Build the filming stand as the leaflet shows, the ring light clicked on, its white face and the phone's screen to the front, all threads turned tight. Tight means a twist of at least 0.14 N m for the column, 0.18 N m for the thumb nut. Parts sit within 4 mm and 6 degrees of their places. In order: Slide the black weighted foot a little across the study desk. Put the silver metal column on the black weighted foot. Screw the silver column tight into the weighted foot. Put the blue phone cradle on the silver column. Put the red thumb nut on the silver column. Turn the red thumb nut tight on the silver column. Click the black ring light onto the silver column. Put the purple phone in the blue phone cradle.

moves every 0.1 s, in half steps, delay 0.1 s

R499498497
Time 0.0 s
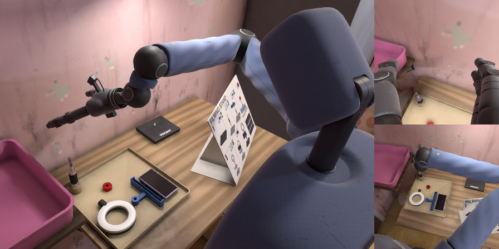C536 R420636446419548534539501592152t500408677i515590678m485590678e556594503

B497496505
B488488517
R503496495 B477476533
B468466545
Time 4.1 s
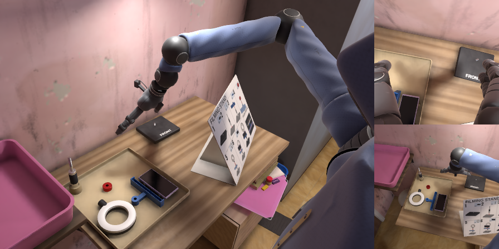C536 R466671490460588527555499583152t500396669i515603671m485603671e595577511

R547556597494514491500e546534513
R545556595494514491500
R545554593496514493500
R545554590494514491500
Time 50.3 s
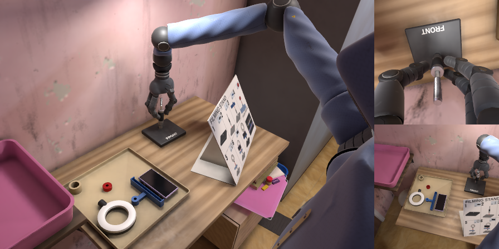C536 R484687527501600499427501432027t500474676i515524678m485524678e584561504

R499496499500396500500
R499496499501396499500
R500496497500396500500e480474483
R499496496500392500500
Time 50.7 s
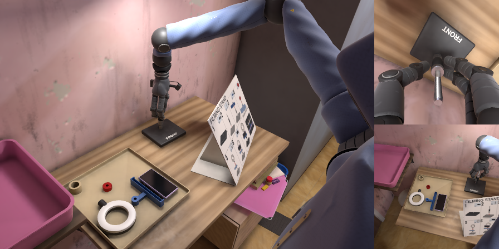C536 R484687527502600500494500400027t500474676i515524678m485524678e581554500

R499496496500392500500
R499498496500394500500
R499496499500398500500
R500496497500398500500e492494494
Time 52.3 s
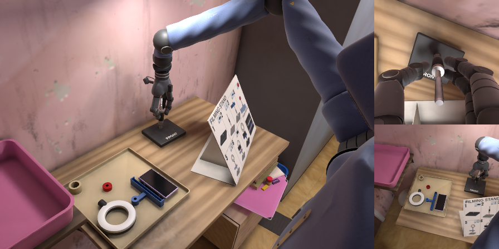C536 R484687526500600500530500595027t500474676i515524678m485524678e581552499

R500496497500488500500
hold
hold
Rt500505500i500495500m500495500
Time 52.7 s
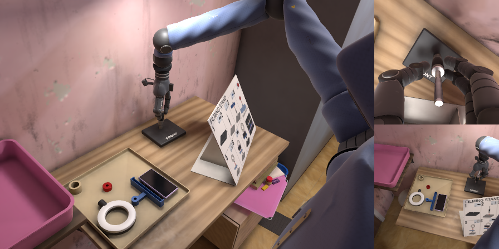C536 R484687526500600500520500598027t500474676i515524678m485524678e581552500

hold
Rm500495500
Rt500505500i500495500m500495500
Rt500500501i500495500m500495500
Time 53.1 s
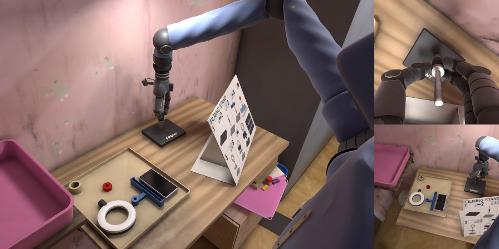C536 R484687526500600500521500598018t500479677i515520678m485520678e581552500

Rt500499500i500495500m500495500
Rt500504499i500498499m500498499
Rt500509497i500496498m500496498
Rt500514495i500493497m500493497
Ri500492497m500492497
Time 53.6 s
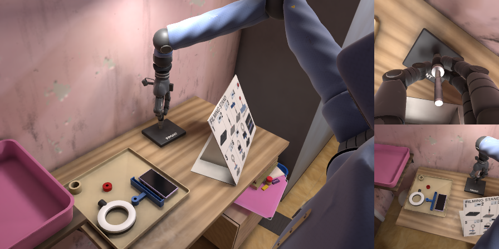C536 R484687526500600500521500598014t500481677i515518678m485517678e581552500

R500496497500506500500t500512495i500491497m500491497e498522510
R499496499500522500500e504532516
R500496500500544500500
R501496499500568500500
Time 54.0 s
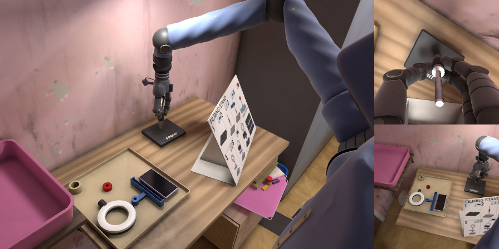C536 R484687526500600500536500593013t500481676i515517678m485516678e583556502

R500496497500588500500
R501496499500598500500
R501496499500602500500
R501496499500602500500e503532511
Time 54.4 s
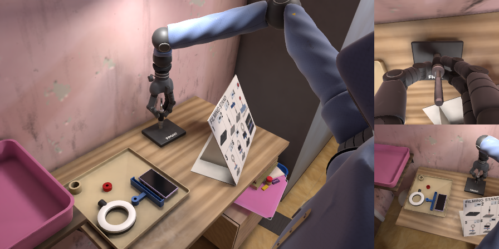C536 R484687526500600500581500559013t500481676i515517678m485516678e585561504

R501496499500604500500
R503496497500602500500
R503496497500602500500
R503496497500602500500e498532510
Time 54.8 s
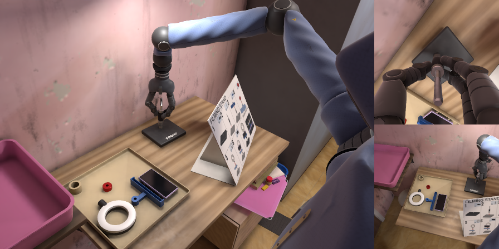C536 R484687527500600500598500479013t500480676i515516678m485516678e587569507

R503496497500602500500
R503496494500602500500
R503496494500604500500e498528507
R503496494500602500500
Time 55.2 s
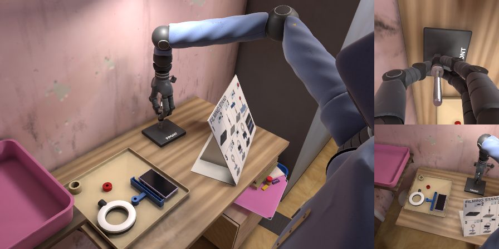C536 R484687527500600500565500424013t500480677i515516678m485515678e589573509

R503496494500602500500
R503496494500602500500e494526506
R503496494499604499500
R503496494499604499500
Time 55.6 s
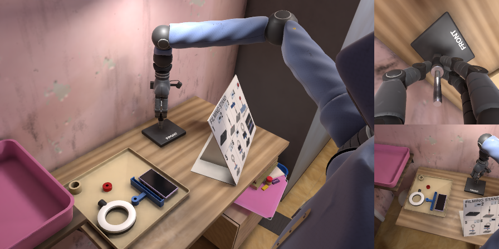C536 R484687527500600500487500401013t500480677i515516678m485515678e589578510

R503496494500602500500
R502496493500602500500e499522504
R502496493500602500500
R502496493500602500500
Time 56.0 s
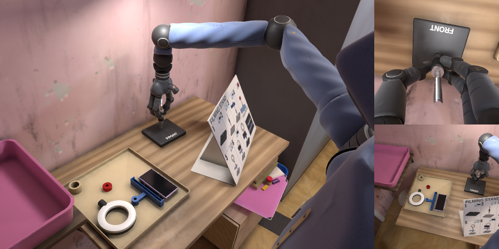C536 R484687527500600500424500435013t500480676i515516678m485515678e590583512

R502496493500600500500e494522503
R500496492500594500500e494508500
R499496493500592500500e493502498
R499496493500588500500
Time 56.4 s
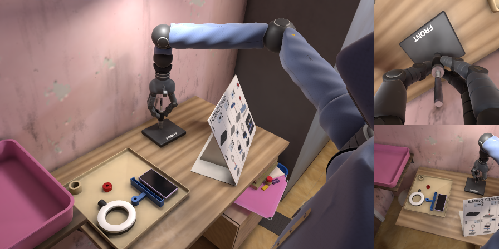C536 R485687527501600500400501492013t500481676i515516678m485516678e590585512

R499496493500590500500e492494497
R497496494500588500500e490474493
R497496494500582500500e486458488
R497496494500560500500e490466490
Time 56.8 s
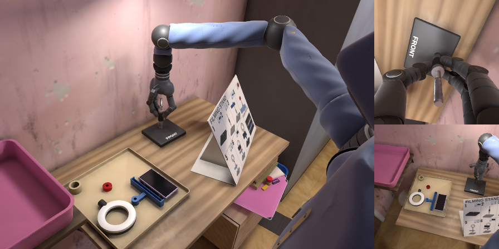C536 R484688527501600500415501552013t500481676i515516678m485516678e590582511

R499496496500530500500
hold
hold
Rt500509497i500494498m500495498e494494497
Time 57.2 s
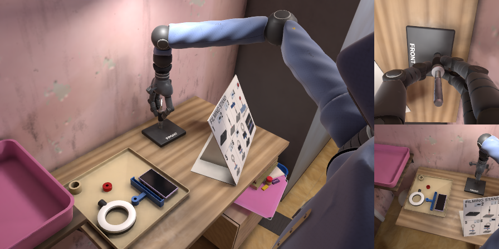C536 R484688527501600500427501569013t500481676i515516678m485516678e589577510

R499496496500496500500t500503499i500498499m500498499
R499496496500490500500t500499500i500501500m500501500e492484494
R499496496500480500500t500498500i500502500m500502500e493480493
R499496496500452500500t500497500i500503500m500504500
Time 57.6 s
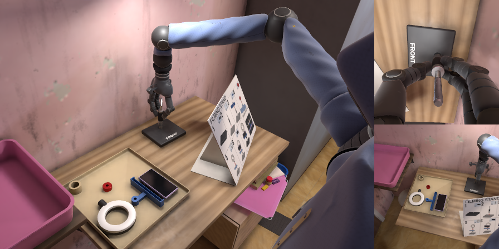C536 R484687527501600500423501564016t500479677i515518678m485517678e588573509

R500496497500422500500t500496500i500504500m500505500e493484493
R503496497500406500500t500495500i500506500m500507500
R501496496500400500500t500497500m500505500
R501496499500402500500t500499500i500503500m500503500
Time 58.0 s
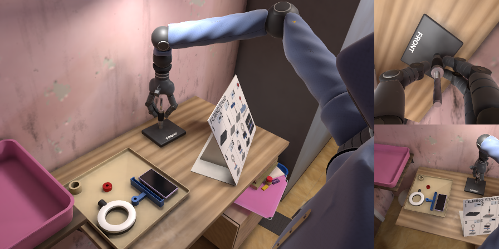C536 R484687526501600500400501506027t500474677i515523678m485524678e587569507

R500496500500406500500
R501498499500406500500
R500498497500404500500e489482491
R499496499500400500500
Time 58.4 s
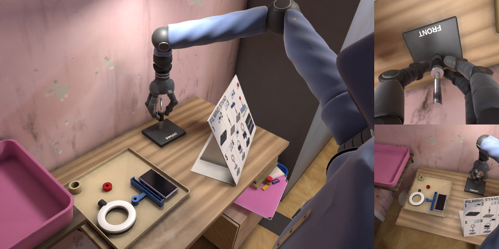C536 R485688527501600500414501449028t500474677i515524678m485525678e586566506

R500494497500398500500e485474487
R501496499500398500500
R499494499501394501500e485472484
R500498497500394500500
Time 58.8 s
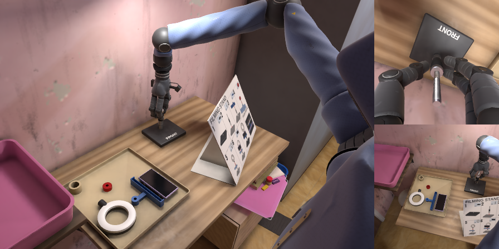C536 R484687527501600500481500402028t500474677i515524678m485525678e584558503

R500496497500394500500
R500496497500394500500e479472481
R499496496500392500500
R499496496500394500500
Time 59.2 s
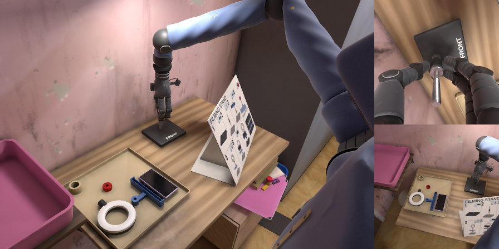C536 R484687527501600500547499412028t500474677i515524678m485525678e581553500

R500496497501394501500
R499496499501398501500e489490491
R500496497500402500500e492502500
R499496496500402500500e493506501
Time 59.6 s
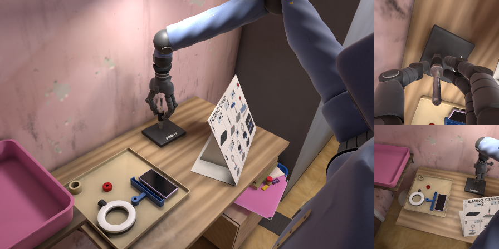C536 R484687527500600500597500476028t500474677i515524678m485525678e578547496

R499496496500402500500e494508503
R500498494500402500500e494510503
R501496496500402500500e494508503
R501496496500402500500e496508501
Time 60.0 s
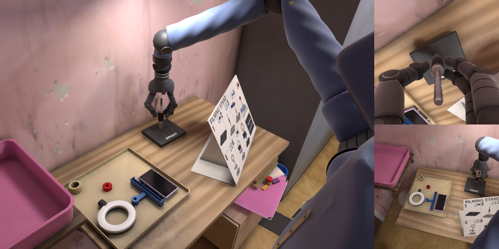C536 R484688527500600500589500545028t500474677i515524678m485525678e578547496

R501496496500402500500e493508501
R501496496500406500500e498516507
R500496497500414500500e505530517
R500498497500434500500e508534520
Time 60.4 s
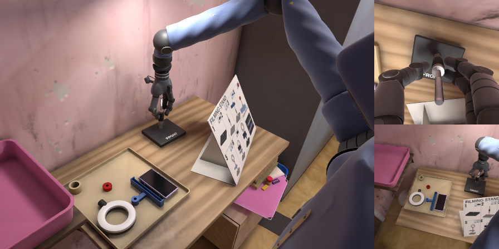C536 R484687526500600500541500591028t500474677i515524678m485525678e579549497

R500498497500466500500
R500496497
hold
hold
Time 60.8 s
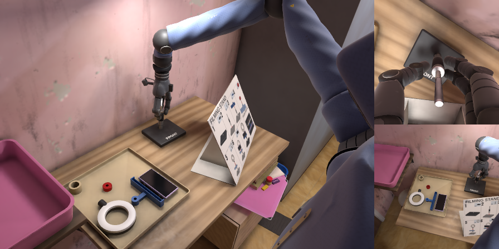C536 R484687526500600499527500596028t500474677i515524678m485525678e580551499

Rt500505500i500495500m500495500
hold
Rt500505500i500495500
Rt500505500i500495500m500495500
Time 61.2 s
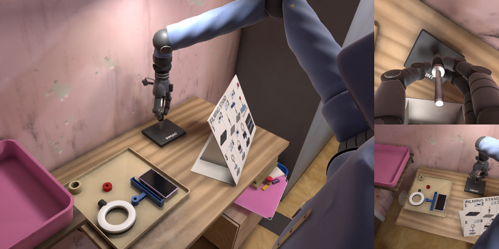C536 R484687526500600499527500596019t500479677i515520678m485520678e580551499

Rt500505500i500495500m500495500
Rt500500499i500499500
Rt500503499i500498499m500499499
Rt500507497i500495498m500496498
Rt500512496i500491497m500493497
Rt500513495i500491497m500492497
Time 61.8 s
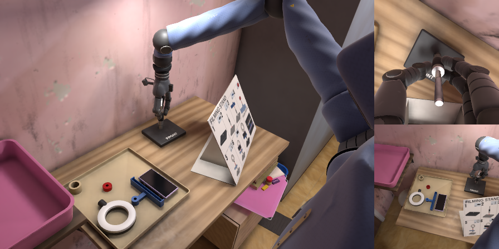C536 R484687526501600500527500596015t500481677i515518678m485518678e580551499

R500496497500508500500e501522510
R500496497500526500500i500491496e507532516
R500496497500550500500
R501496499500574500500i500491497
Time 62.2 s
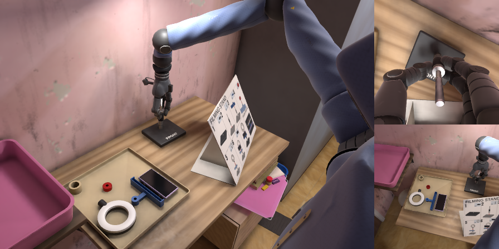C536 R484688526500600499545500589013t500482676i515518678m485517677e582555501

R500496500500592500500
R501496499500600500500
R501496499500602500500
R501496499500604500500e505534514
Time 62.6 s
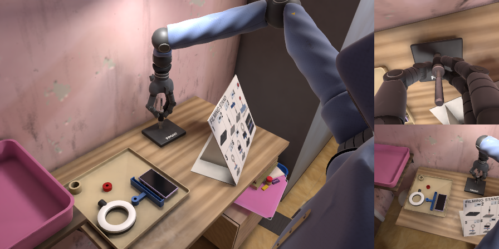C536 R483688527500600499592500540013t500481676i515517678m485517677e585562505

R501496499500604500500
R503496497500604500500
R503496497500604500500e503534511
R503496497500604500500
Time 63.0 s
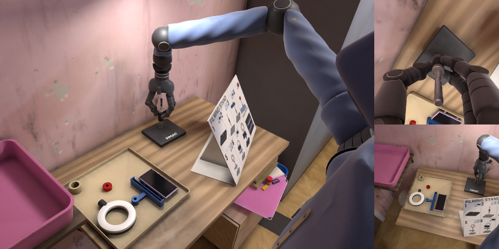C536 R483688527500600500594500467013t500481676i515517678m485516677e587568507

R504496496500604500500
R504496496500604500500e500530508
R504496496500604500500
R503496494500604500500
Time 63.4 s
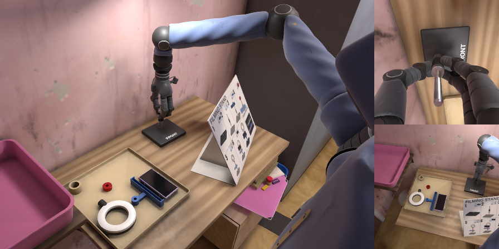C536 R484688527499600500554500416013t500481677i515517678m485516677e588572509

R503496494500604500500e496528507
R503496494499600499500
R503496494500600500500
R504496493500598500500e496522504
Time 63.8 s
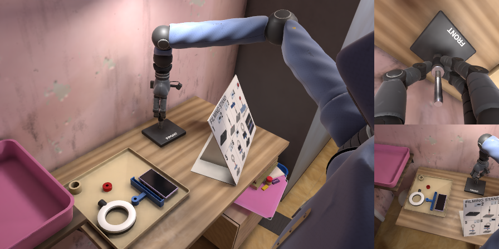C536 R484688527500600501474501403013t500481676i515517678m485516677e590578511

R504496493500600500500
R502496493500598500500
R502496493500598500500
R502496493500600500500e494522503
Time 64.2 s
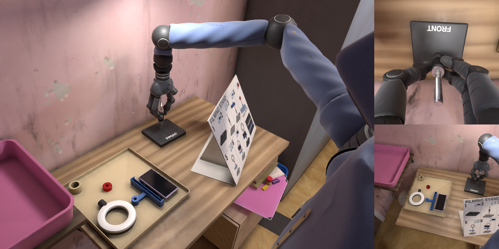C536 R485688527501600501417501444013t500481676i515517678m485516677e590582512

R500496492500598500500
R500496492500598500500
R499496493500596500500e492510500
R499496493500594500500e493502498
